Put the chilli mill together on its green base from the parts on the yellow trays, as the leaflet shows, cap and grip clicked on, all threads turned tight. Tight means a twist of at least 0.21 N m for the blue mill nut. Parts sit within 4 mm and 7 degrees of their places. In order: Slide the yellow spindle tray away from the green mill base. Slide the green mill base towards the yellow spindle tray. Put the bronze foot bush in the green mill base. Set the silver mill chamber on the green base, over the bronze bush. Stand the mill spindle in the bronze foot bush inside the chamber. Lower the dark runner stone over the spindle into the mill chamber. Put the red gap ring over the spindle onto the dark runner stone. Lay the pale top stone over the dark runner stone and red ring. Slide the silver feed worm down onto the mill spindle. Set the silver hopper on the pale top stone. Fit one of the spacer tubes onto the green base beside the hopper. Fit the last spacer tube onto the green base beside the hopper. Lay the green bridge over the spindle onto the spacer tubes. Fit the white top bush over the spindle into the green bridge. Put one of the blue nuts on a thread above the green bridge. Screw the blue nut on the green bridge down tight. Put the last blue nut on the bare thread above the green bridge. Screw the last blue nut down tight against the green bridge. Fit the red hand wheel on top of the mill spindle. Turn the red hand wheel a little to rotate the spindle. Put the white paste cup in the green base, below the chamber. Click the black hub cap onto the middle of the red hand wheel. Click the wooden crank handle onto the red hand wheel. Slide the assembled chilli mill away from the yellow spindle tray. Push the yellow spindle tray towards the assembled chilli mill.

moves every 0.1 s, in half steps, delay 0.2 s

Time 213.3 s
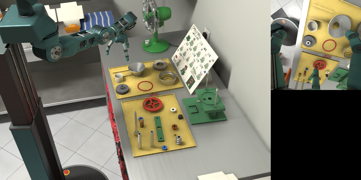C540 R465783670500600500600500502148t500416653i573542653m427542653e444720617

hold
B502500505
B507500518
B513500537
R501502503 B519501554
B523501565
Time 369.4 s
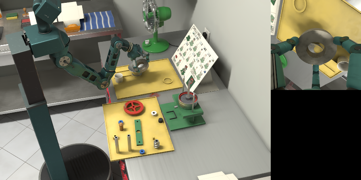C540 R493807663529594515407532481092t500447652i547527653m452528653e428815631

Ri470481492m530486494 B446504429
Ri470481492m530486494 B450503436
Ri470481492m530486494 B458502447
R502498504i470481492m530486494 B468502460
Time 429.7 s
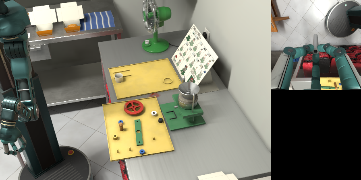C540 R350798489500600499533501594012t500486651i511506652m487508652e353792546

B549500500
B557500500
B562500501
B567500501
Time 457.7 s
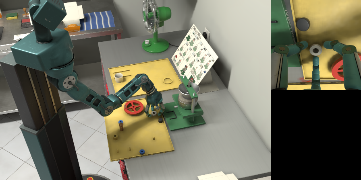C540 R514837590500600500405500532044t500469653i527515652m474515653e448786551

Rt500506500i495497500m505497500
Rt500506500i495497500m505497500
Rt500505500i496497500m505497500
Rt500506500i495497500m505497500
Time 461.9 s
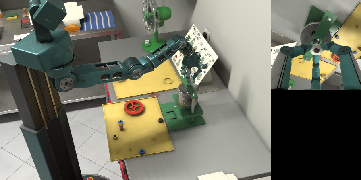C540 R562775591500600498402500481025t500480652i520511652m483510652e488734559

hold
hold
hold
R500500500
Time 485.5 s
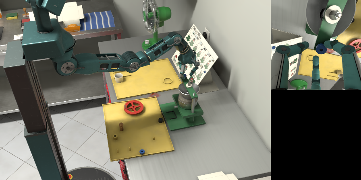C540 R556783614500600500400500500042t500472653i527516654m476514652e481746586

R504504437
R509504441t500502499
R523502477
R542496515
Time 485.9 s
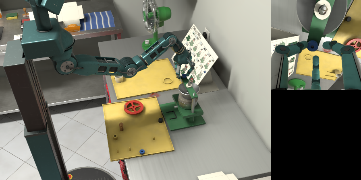C540 R554784607500600500400500500041t500470653i524514652m476514652e481752581

R551496533
R549500530i501500500
R532502515m504498499
Rm501499499
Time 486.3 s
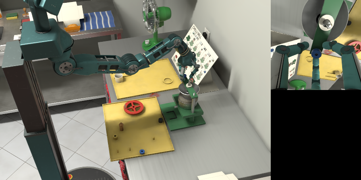C540 R562783609500600499400500500040t500472652i524514652m474515653e486736583

Rm500500499
Rm499500500
hold
hold
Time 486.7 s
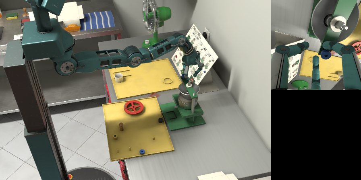C540 R564783610500600500400500500039t500472652i525514652m476514652e487733583

R504504502
R503502501
hold
hold
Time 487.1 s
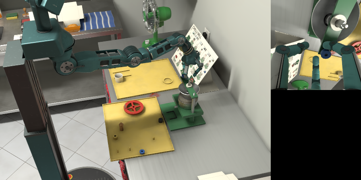C540 R565784610500600500400500500040t500472652i525514652m475514652e487732584

hold
R480502513
R461502524
R448502530
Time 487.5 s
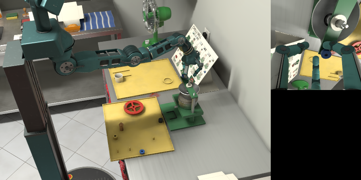C540 R564784610500600500400500501040t500472652i525514652m475514652e486734584

R446500531
R462500504i494497499
R484500470
R500502442
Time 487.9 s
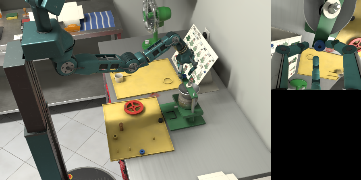C540 R555784615501600500400501500042t500472652i527515653m475514652e481747586

R508502440i500500501
R522502464i501500500
R537498504
R546496529
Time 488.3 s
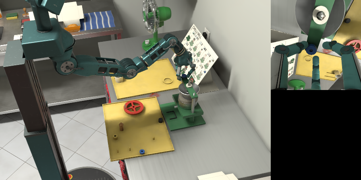C540 R555784605500600500400500500040t500471652i524514653m475514652e481750581

R548500533m504498499
R522502529m505497499
R483500526m502499500
R456500527
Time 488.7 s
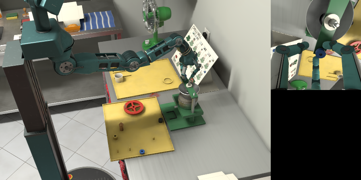C540 R563784610499600499400499500041t500472652i525514652m475515652e486734584

R443500534m499500500
R453500517i496497499
R478500481i494497499
R497502449i498499500
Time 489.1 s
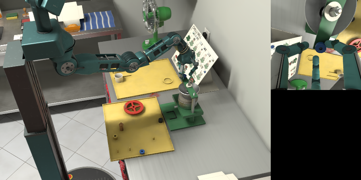C540 R556784615500600500400500500042t500472652i527516653m476514652e481746586

R504502437
R516502456
R531500496
R544498526
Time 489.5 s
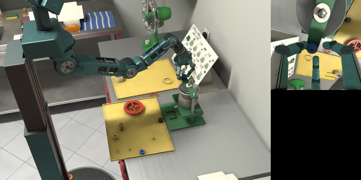C540 R555784606500600500400500500040t500471652i524514652m476514652e481751581

R550498531
R533500528m504498499
R493502526
R460500527
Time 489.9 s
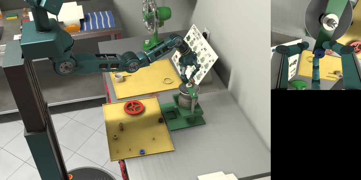C540 R563784610500600499400500500040t500472652i524514652m475515652e486734584

R444500531
R447500526
R471502493i495497498
R493504457
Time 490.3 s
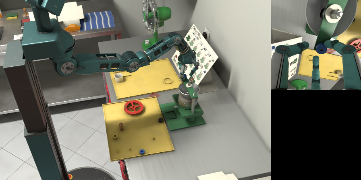C540 R557784614500600500400500500042t500472652i528516654m476514652e481745586

R503502436
R510502447
R526500485
R541496518i501500501
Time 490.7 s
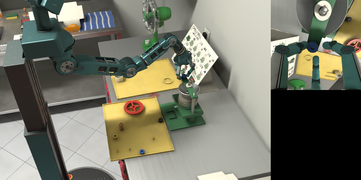C540 R555785607500600500400500500040t500471653i524514652m476514652e481751581

R550498531
R544500530
R506502527
R469500526
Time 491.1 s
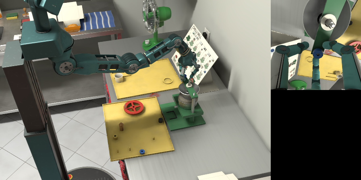C540 R562784610500600499400500500041t500472652i525514653m475515653e486735583

R447500528
R446500531i498499499
R479500505i495497498
R511502473i496497498
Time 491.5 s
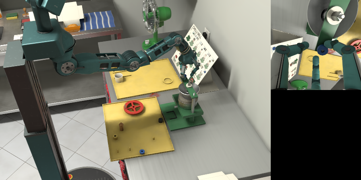C540 R558784613500600500400500500043t500472652i529517654m476514652e482744586

R520502465i499499500
hold
hold
hold
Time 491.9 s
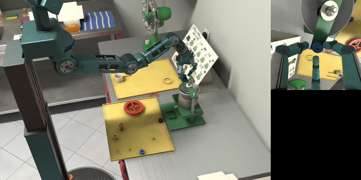C540 R558785611500600500400500500040t500472652i524514652m476514652e483745584

hold
R499500503
hold
R499498496
